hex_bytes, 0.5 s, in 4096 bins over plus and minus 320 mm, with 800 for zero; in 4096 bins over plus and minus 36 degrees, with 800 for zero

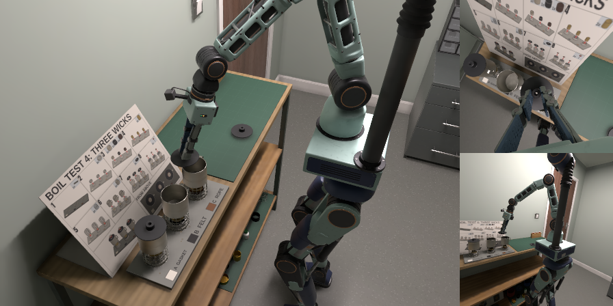R -124 788 888, -29 95 -10, -31 0 95, 21. Base. Camera 1004, 0 67 74, 100 0 0

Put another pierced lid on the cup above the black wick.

9126078BE86C8006AAE43800800800
